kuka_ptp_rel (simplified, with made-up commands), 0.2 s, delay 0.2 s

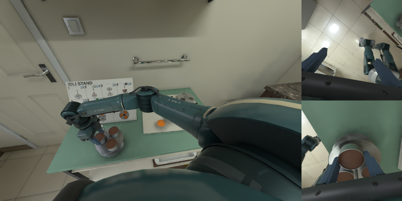R joints 73 0 -89 63 -105 93 4, 476 21 98, -9 -15 -99, 86 -50 0, 54. L joints 22 135 0 107 138 -99 12, 277 401 502, 0 0 -100, 0 -100 0, 110. Torso joints 421. Base. Head -34 41. Camera 99 -48 597, 62 -42 -66, -56 -83 0

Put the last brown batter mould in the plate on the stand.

R: PTP_REL {A1 -0.31, A2 -0.14, A3 -0.20, A4 -0.37, A5 -0.19, A6 -0.37, A7 -0.14}
R: GRIP(43.9)
